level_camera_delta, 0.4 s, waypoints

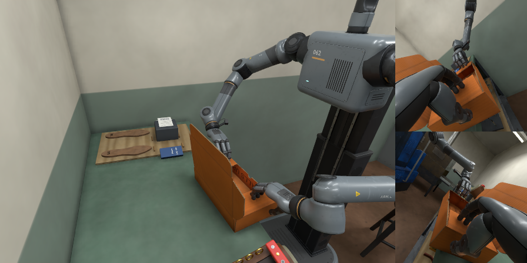R 124 564 783, 12 90 -42, 24 -43 -87, 47, tips 16 15 123, 26 79 125, 6 78 125, -15 79 121. L 240 556 520, -23 90 37, 47 44 -76, 49, tips 17 -15 124, 27 -81 125, 6 -78 124, -15 -78 121. Base. Camera 1495, 1 48 87, 100 -2 0

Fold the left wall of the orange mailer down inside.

R494528489525486509501t500500500i500500500m500502500r500500500 L502532509479500487499t500500500i500502499m500499500r500500500 B500500500
